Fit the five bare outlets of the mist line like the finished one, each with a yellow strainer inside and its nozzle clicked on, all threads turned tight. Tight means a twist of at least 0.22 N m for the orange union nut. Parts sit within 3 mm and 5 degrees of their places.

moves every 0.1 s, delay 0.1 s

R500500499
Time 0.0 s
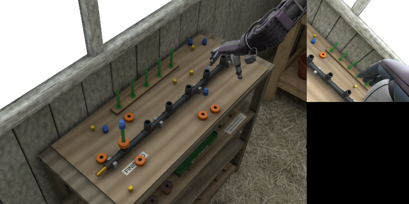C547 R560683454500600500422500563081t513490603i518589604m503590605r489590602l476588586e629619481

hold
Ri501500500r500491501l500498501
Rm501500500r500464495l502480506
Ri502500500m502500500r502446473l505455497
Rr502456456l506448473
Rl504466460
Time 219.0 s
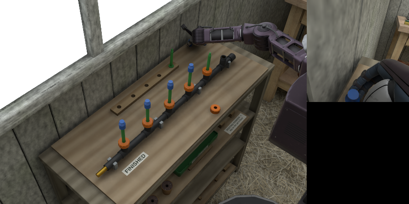C547 R550760584460585535565500576017t512521604i520551605m506551605r492534555l482533549e614705526

R522498483m499495498l501500498
R521499482t501512497i499493498r500500498l501500498e524493509
R520499482r500500498e522490507
R518501484r500500498l500500498e518489505
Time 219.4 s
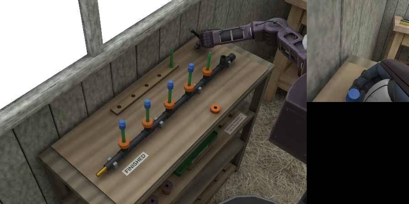C547 R558759577460584535565500576016t512523604i520551605m505551605r492534552l483533547e624702530

R516503486e514493504
R510504491r500500498l500500498
R504501496
hold
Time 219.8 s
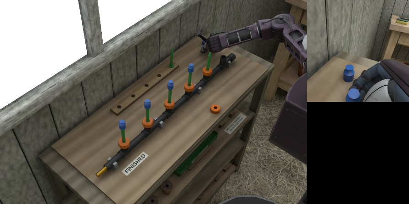C547 R563760573460584535565500576016t512523604i520551605m505550605r492533550l482533545e628700531

Rr500501498l500501499
hold
Rt501506499i499496499m500498499r500500499
Rt500501500i500499500m500499500r500499501l500499501
Rt500498500i500502500m500502500
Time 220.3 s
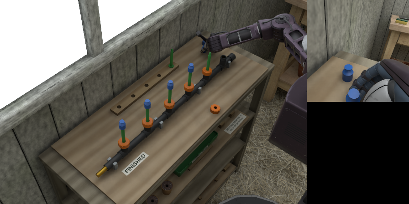C547 R563760573460585535565500576016t512522604i520551606m505551605r492534548l482534544e628700531

Rt500496500i500504500m500504500
Rt500490500i500514500m500513500r500500501l500500501
Rt500487499i500516499m500515500r500500502l500500501
Rt500493500i500512499m500514500r500500504l500501503
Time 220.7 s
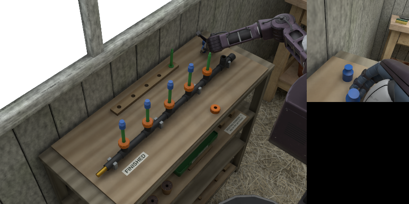C547 R563760573460585535565500576031t512516605i520560606m505558605r492533550l482533545e628700531

Rm501510500r500501503l500500503
Ri500501500m501505500r500500502
Rm501500500r500501503l501499502
Rr500500502l501500501
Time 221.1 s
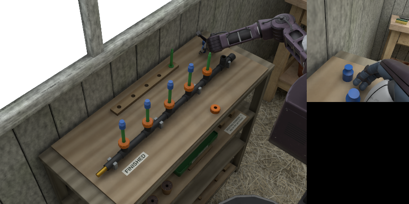C547 R563760573460585535565500576046t512511604i520568605m506570605r492534554l482532549e628700531

Rl500500501
Rm500499500l500500501
Rl500500501
R502492497
R505481494e506481502
R506475494499497499500
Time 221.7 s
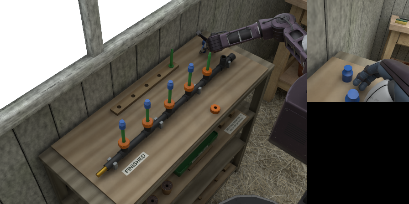C547 R564758573460585535565500576045t512511604i520568605m506568605r492534555l482532550e629698532

R504480497498491497500
R501489500497485495500
R499494502496482494500e512488501
R499496501496481493500
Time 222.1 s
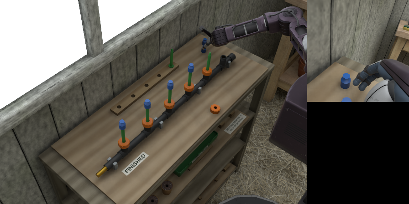C547 R565752572460588525552500586045t512511604i520568605m506568605r492534555l482532550e633692532

R499496501496481493500
R499496501497481493500
R499496501498481493500
R499496501498481493500
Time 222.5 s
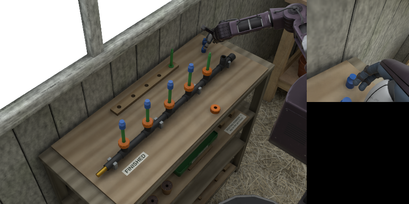C547 R565751573464593511528500596045t512511604i520568605m506568605r492534555l482532550e637690533

R499496500498481493500
R499497500499481493500e505494500
R499497500500481492500
R498497500500481492500
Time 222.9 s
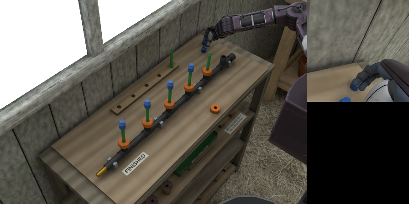C547 R564751573472596501502500600045t512511604i520568605m506568605r492534555l482532550e639688533

R498497500501481492500
R498497500501481493500
R499497500501482493500
R498497500502481493500
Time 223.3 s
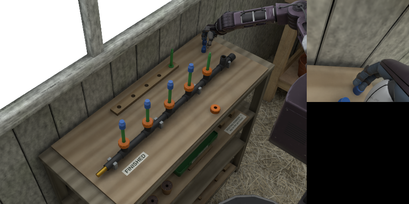C547 R564750573482598496477500597045t512511604i520568605m506568605r492534555l482532550e640687533

R498497500503481493500
R497498500503481493500
R498498500503481493500e498495499
R498500500504481493500
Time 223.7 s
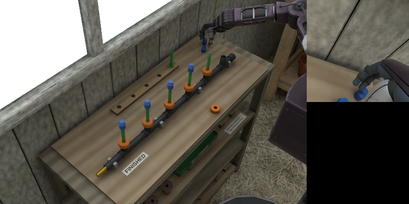C547 R563749574493600496453500588045t512511604i520568605m506568605r492534555l482532550e639686532

R498501499504482494500
R498502499503486495500
R499500499502492497500
hold
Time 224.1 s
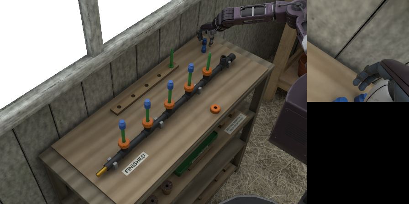C547 R563750574500600500437500578045t512511604i520568605m506568605r492534555l482532550e638686532

R500499498
hold
R500501498t500505500i500495500m500495500
R499508498
R499515497t500505500i500495500
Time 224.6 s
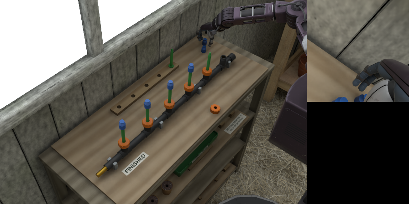C547 R563751574500600500437500577038t512514605i520564605m506565605r492534555l482532550e638686532

R499518497t500504500i500495500m500496500
R500516497t500504500i500495500m500496500
R500509498t500504500i500496500m500496500
R500503498t500504500i500496500m500496500
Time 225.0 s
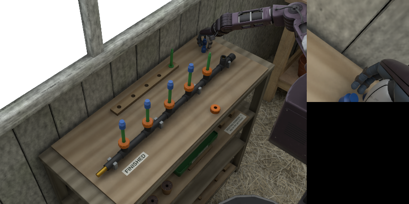C547 R563757573500600500437500578029t512518605i520559605m506560605r492534555l482532550e637689533

Rt500504500i500496500m500496500
Rt500504500i500496500m500496500
Rt500505500i500496500m500496500
Rt500505500i500496500m500496500
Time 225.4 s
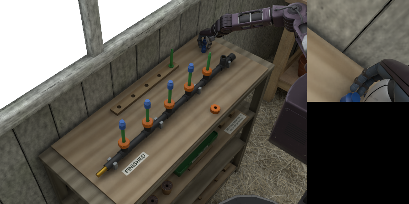C547 R563757573500600500437500578019t513523605i520554605m506555605r492534555l482532550e637689533

Rt500505500i500496500m500496500
Rt500505500i500495500m500496500
Rt500505500i500495500m500496500
Rt500500499i500495500m499500500
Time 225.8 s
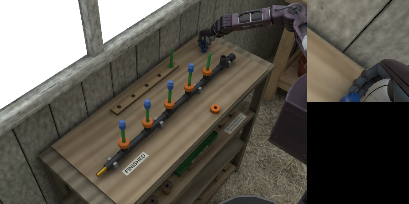C547 R563757573500600500437500578012t512527605i520550606m506552605r492534555l482532550e637689533

Ri499494500
Ri499493500
Rt500504500i499497499m500499500
R500498498t501510498i499497498m500496499l500500499
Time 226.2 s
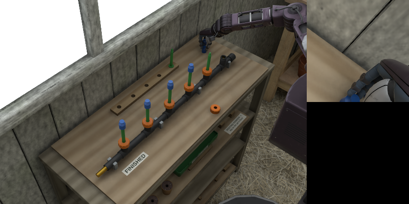C547 R562757573500600500437500578012t512525605i520546606m505552605r492534555l482532550e637689533

R500489496t501513497i499496497m500495498r500500498l500500498
R500477491t502513496m500495498l501500498
R499466479502500500500t502512496i498492497m500495498r500500497l501500498e510481499
R498461467503500500500t502513496m500494498l501500498e511477498
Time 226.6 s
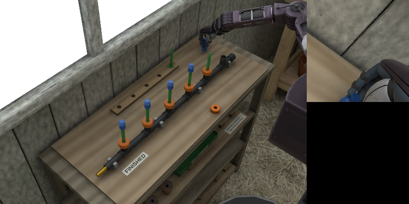C547 R562750570500600501437500578007t512529604i520547605m505550605r492533553l483533548e639686532

R497459460503500500500t502512496i498491497r500500498l500500498e512474496
R497459458503500500500r500500498l500500498
R497460458503500500500
R497461457502500500500r499500498l500501498
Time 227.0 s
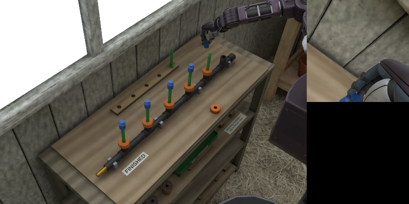C547 R562735555500600506437496578006t512529604i521546605m505550605r492533550l483533545e643676531

R497462457502500500500
R497462456502500500500
R496462455503500500500r500501498l500501499
R496464454503500500500e491468488
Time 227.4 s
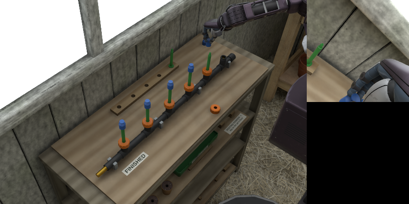C547 R561720538499600509437492577006t512529604i521546605m505550605r492533549l482534544e642668528

R496468455503499499500e488457481
R497472457502500499500e488456478
R498483465e490471483
R499493474501500500500t502508498i498494498m500496498r500501499l500501499e491482488
